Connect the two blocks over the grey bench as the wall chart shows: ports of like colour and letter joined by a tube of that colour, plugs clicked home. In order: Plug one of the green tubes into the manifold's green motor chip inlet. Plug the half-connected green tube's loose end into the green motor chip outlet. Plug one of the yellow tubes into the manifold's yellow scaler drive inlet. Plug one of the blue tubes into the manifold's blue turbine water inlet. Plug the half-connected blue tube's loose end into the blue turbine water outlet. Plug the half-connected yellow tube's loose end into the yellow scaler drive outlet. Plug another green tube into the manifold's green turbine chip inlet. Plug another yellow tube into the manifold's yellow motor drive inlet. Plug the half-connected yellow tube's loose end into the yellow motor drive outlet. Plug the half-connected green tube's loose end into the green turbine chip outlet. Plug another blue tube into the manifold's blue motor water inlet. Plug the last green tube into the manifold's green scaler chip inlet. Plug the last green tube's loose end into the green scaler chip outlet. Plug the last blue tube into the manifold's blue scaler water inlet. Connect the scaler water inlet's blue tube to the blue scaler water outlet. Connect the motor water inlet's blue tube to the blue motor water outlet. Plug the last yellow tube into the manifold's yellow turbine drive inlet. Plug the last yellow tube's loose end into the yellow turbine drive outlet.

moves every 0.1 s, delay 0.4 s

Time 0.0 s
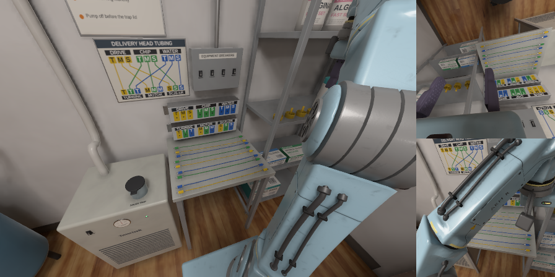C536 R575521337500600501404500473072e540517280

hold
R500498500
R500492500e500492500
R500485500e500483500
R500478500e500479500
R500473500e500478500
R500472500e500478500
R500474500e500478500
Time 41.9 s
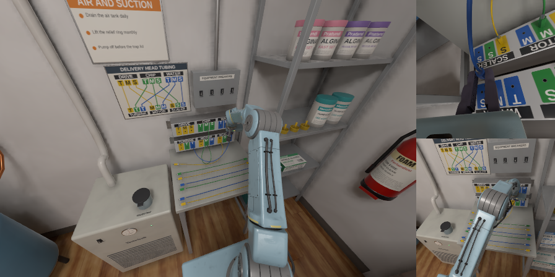C536 R532630446498589546400500495013e543556348

hold
hold
hold
hold
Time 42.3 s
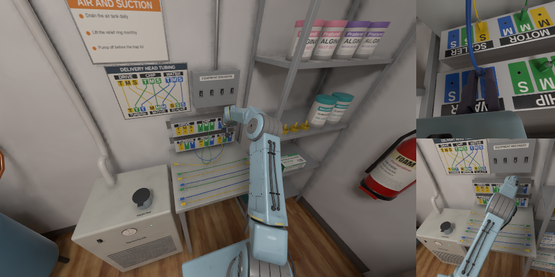C536 R523627456486585551404500472013e546564353

R498501505
R496502511
R495502512
R496501510
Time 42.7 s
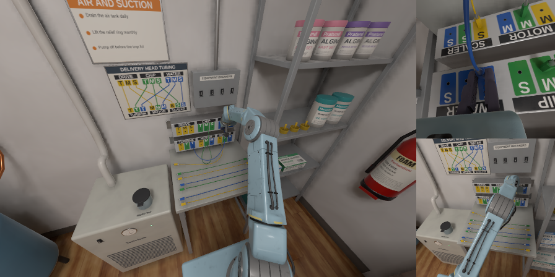C536 R523628457486585551404500472013e546565354

R497500511
R496500514
R496500513
hold
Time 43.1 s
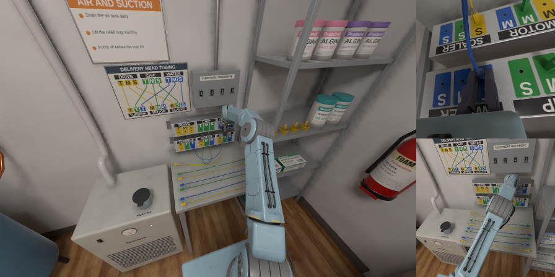C536 R521628461486585551404500472013e544569356

hold
hold
R499500504
R500500501502499501510
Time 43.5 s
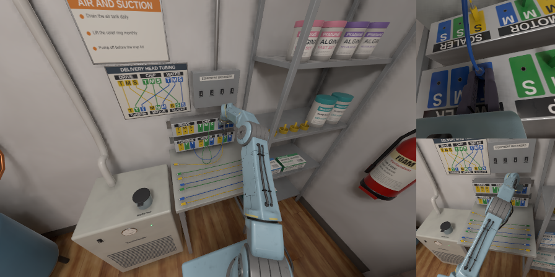C536 R521628464486586549404500473013e541574360

hold
R500501500
hold
R501498498
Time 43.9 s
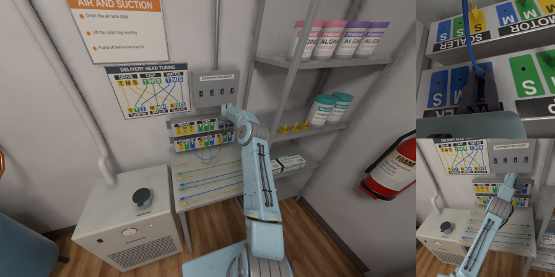C536 R521628464486586550404500472013e541574359

R500488492
R496478483500497500500
R481477473499489499500
R464483467497480499500
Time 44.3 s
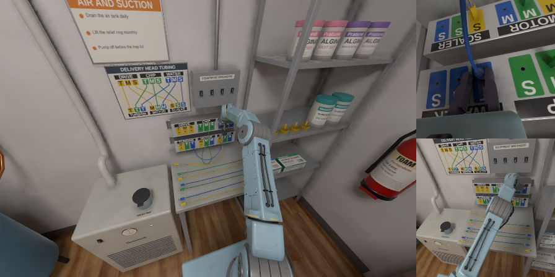C536 R521628464485585551404500472023e542573359

R453488465496474498500
R450490463497471498500
R449492462497470498500
R449494463497470498500
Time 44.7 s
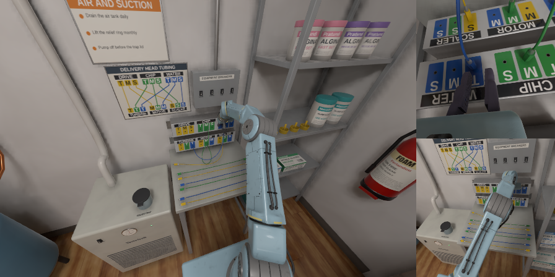C536 R515620455481586548408500462023e543564354

R449505465498470498500e494503503
R450518469499472499500e494510508
R457533476500476501500
R462543481500479502500
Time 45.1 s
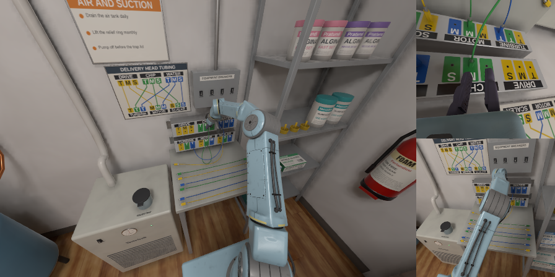C536 R494616440466588532431501427023e542558349

R467548485500482503500
R468550486500483503500
R468552486501483503500
R469550487501483503500
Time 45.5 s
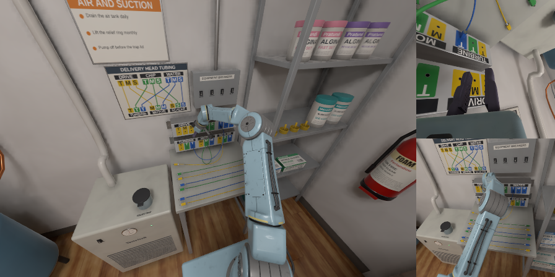C536 R472629427456589515468500405023e539564354

R469550486500483503500
R471547488500484503500
R476538490500488503500
R483528492500491502500
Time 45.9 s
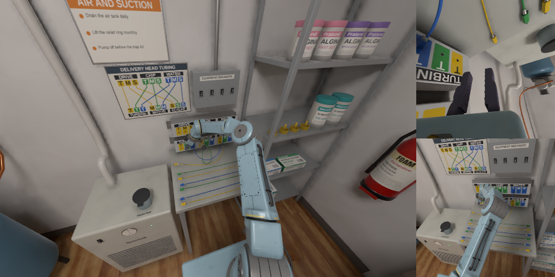C536 R458650421450587503494500400023e535580362

R492514496
hold
R500499500500500500500
hold
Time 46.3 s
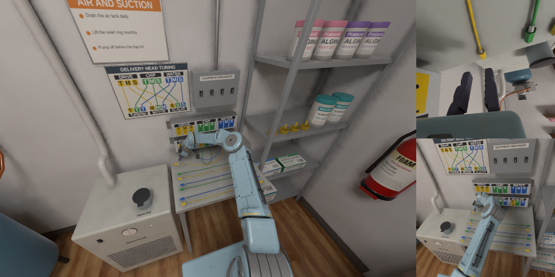C536 R448666417448585493512500401023e529592366

hold
R492510499500505500500
R485520498500508500500
R486523497500506500500
R493519499500504500477
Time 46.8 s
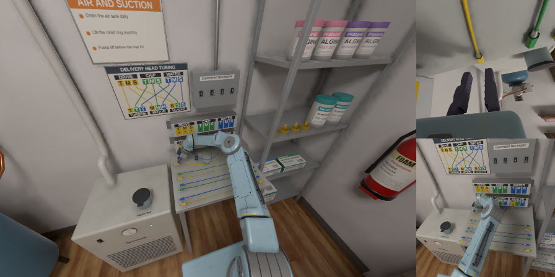C536 R447668416448585492515500401023e528596367

R498511500
hold
hold
hold
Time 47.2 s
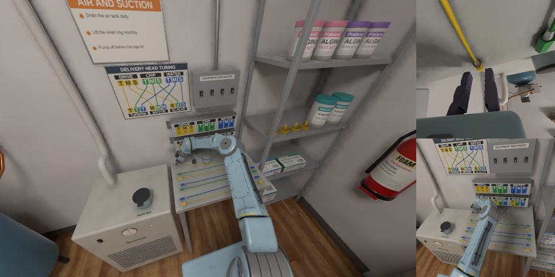C536 R442675416447585496507500400023e524598367

hold
R500497500
R504486500
R508473500500501500500e510481497
